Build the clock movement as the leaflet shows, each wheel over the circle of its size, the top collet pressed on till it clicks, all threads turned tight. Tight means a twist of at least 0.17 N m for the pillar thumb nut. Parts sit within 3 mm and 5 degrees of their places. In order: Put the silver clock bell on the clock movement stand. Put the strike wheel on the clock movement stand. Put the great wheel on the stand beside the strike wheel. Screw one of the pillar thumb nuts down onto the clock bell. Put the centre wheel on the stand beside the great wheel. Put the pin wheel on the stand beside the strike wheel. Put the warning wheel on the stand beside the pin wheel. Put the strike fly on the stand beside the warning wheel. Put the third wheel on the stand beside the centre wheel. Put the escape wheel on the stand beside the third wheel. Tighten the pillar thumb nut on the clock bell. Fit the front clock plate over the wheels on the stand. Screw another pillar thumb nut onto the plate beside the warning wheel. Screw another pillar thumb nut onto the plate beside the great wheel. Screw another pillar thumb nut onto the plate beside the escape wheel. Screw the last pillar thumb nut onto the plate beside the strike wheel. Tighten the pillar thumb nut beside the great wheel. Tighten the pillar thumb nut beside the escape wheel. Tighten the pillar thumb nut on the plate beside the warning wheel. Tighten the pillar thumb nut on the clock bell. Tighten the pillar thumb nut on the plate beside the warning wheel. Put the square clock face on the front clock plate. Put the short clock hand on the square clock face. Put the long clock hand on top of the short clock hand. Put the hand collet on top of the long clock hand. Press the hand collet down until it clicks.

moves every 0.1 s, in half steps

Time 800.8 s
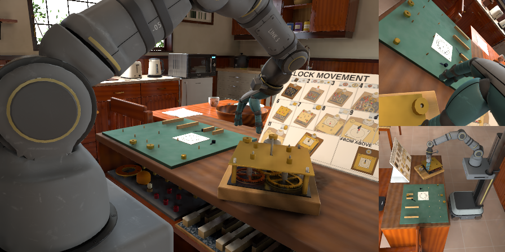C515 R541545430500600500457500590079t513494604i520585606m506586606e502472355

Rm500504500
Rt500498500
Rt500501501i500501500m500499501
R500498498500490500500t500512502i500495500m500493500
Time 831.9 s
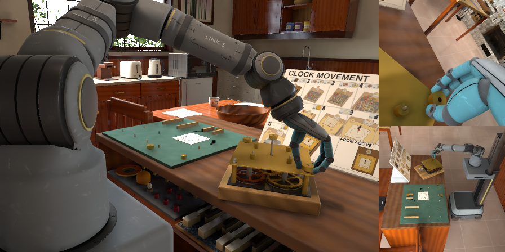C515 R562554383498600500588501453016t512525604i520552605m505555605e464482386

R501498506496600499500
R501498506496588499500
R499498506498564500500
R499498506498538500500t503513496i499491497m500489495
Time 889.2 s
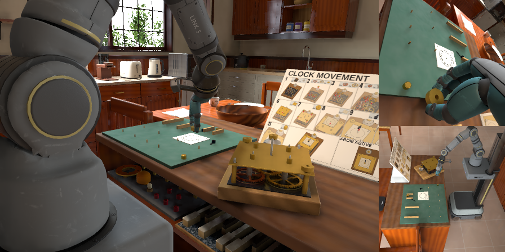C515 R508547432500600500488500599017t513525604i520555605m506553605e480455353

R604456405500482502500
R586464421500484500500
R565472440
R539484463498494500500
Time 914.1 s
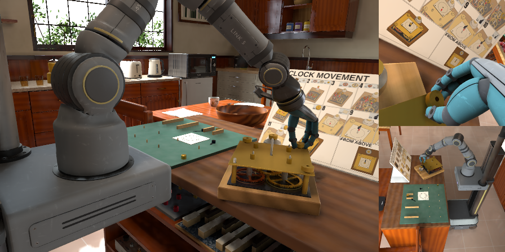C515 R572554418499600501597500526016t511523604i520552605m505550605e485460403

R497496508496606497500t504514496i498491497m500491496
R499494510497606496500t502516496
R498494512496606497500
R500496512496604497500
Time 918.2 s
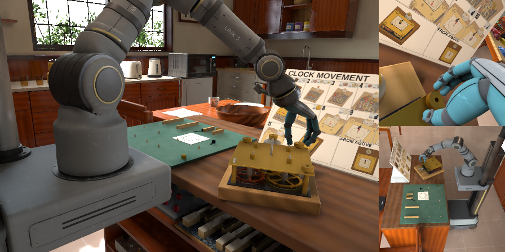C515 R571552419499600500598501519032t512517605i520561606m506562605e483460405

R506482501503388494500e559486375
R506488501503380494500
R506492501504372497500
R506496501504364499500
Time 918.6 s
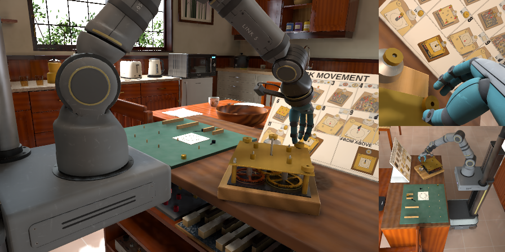C515 R572550420502600499568499573032t512517605i520561606m506562605e492459388

R504498499504362501500
R502500498504362503500
R501502496502364502500
R501508496500378502500
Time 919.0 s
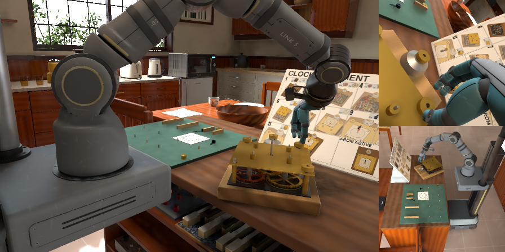C515 R572550420501600502499498600032t512517605i520561606m506562605e505470384

R499512494500396502500
R499520496500426502500
R499524496500454502500
R500520498500478500500
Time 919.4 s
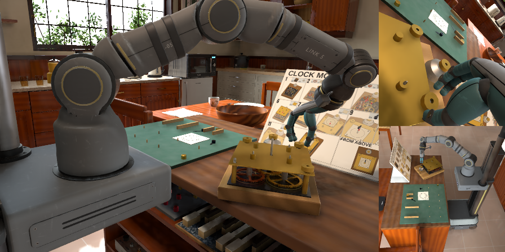C515 R572552419500600502453498588032t512517605i520561606m506562605e513484385

hold
hold
hold
hold
Rt501506500i500494500m500495500
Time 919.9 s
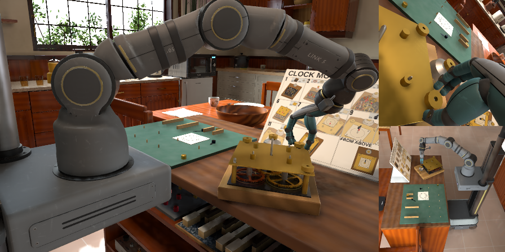C515 R572554419500600502450498586032t512517605i520561606m506561605e514486385

hold
R500500500500502500500i500494500m500495500
R500500502500506500500t500500499i500494500m500494500
R498500502500524500500t500499500i500494500m500495500
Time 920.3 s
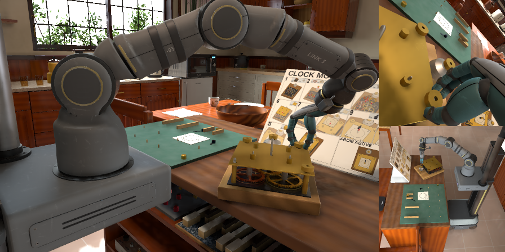C515 R572554419500600502451498587022t513521605i520555606m506556606e514486385

R498498502500544500500i500499500m500494500
R500498500500570500500m500494500e462430495
R500498498500588500500m500494500
R500498498500600500500m500494500
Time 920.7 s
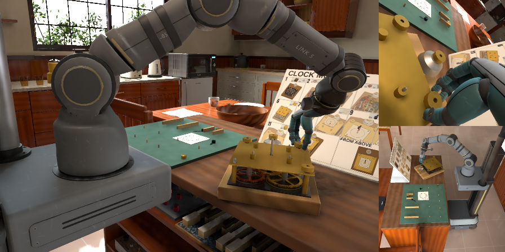C515 R572554420500600502486498599020t512519605i520554606m506549606e509477384

R498500498500604500500t501504499i500498499m500499499
R498500498500606500500t502511498i499495499m499496498
R498500498500606500500t503517496i499492498m499494496
R496498499500606500500t503519495i499492497m499491495
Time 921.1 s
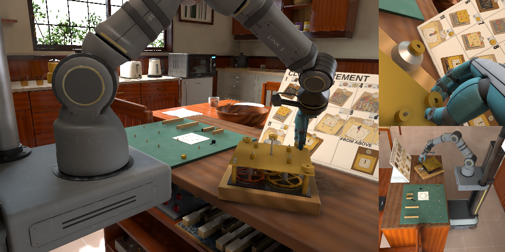C515 R573554419501600501542498591017t511521604i520551605m505549606e500465385

R496498501500606500500
R496500501500606500500t504518495i499492497m500490495
R496500501500606500500
R494500501500604502500t505517496
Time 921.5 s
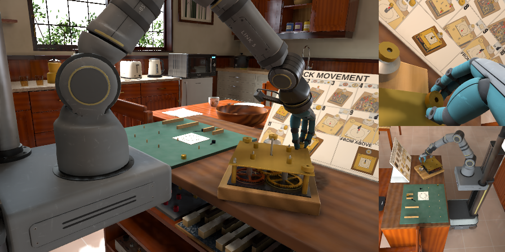C515 R573554419501600500585499552016t510522604i521551605m506550606e492459389

R494502503500602502500
R493502505500602500500
R495502505498604500500e414580688
R497498508496604497500t503516495m498490496
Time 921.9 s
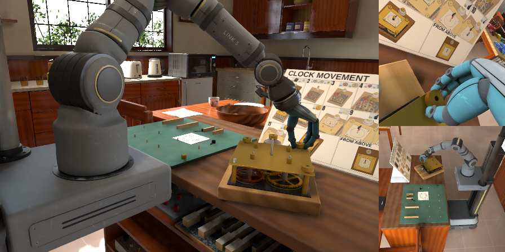C515 R572554418500600501600500499016t511523604i521552605m506550605e482463411

R497496510496604497500
R496496512496606497500
R498496512496606497500
R499496510496606497500
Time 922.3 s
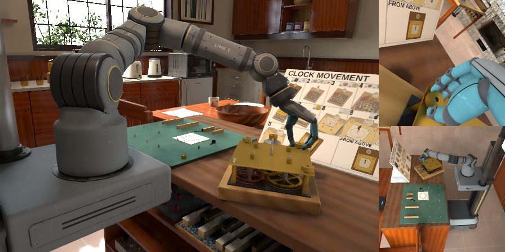C515 R572554418500600500583500444016t510523604i521552605m505551606e473484433

R499498510496606499500
R499498510498606500500
R499498510498606500500
R499498510498596500500t506515496m500488495
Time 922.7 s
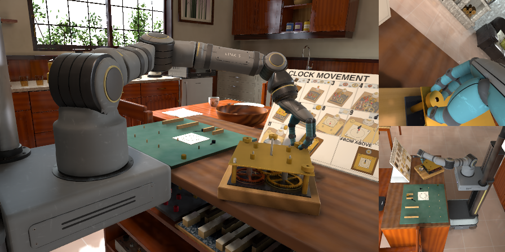C515 R572554418501600499539499408016t509524604i521552605m505551606e479499436

R501498508498582502500
R501498508498556502500
hold
hold
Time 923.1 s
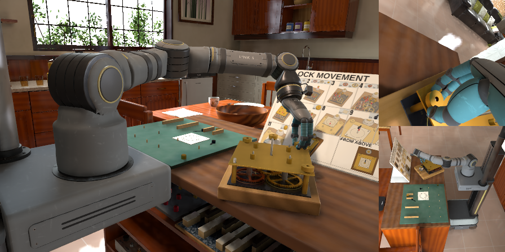C515 R572554418500600498509498400016t510524604i521552605m505551607e489503431

hold
hold
Rm499487494
R502500500500500500500
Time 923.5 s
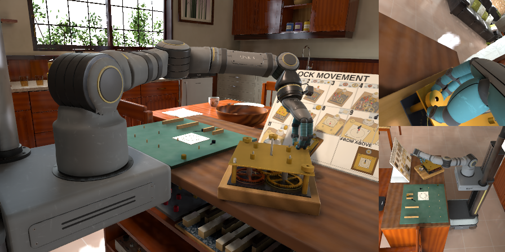C515 R572554418500600498508498400016t510524604i521552605m505551606e490503431

hold
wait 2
R502500500500500500500
hold
R502500500
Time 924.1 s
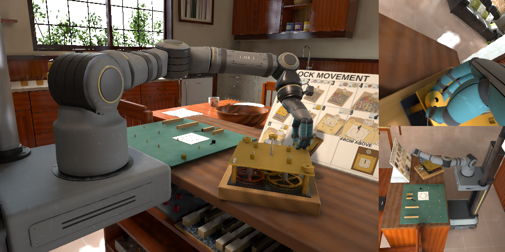C515 R572554418501600499508499400016t511522604i521551605m504549606e489503431

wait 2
R501498506498498502500t503510498i499495499m500494498
R503496510498496502500t500501500i500499500m500499500
R502488512498490502500t500499500i500501500m500501500
R501480510500484502500t500498500i500501500m500501500
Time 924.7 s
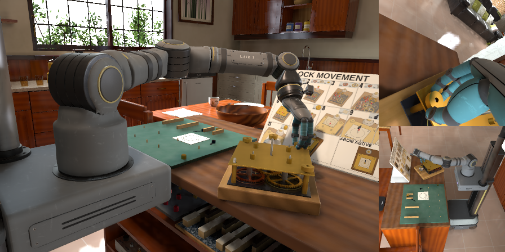C515 R572553419500600498510498400019t510521605i521554606m504553607e489503431

R501476508500462502500t500498500i500501500m500501499
R499478504500436502500t500497500i500501499m500500498
R499486504500406502500t501494500i499507499m500508498
R498494502498384500500t502496500i499507500m501509498
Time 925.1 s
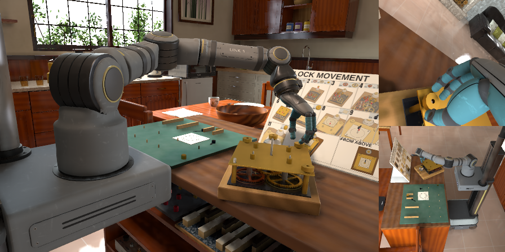C515 R572550420500600499543500410028t511517605i521558605m504557606e482498434

R498498498498372500500t502499500m501507499e417412501
R499500496498366498500
R499502494498364498500t501501500m501500500
R499504494498364498500
